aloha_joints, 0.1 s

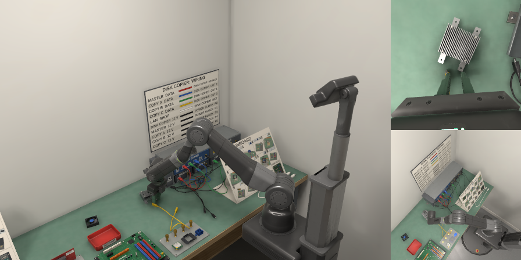R joints -31 62 67 -4 41 19, 654 270 29, 17 4 -98, 26 -97 0, 25. Torso joints 536. Base. Camera -664 1061 1189, 69 -57 -44, -65 -76 -4
[-0.544, 1.085, 1.164, -0.076, 0.724, 0.337, 0.22, 0.536, 0.000, 0.000, 0.000]

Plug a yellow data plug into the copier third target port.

[-0.548, 1.086, 1.165, -0.078, 0.723, 0.343, 0.23, 0.536, 0.000, 0.000, 0.000]
